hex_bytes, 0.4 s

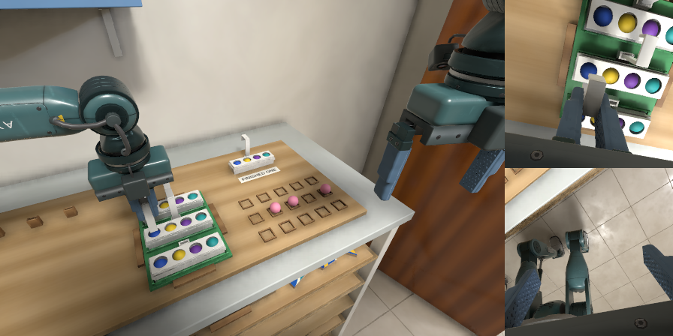R 222 194 235, 0 100 0, 99 0 12, 110. L -193 324 316, -5 100 8, 89 0 45, 13. Base. Camera 450, 0 58 81, 100 0 0

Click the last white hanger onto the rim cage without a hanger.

800800800800800800000699A1E8C77FE8217FEEC9800800800
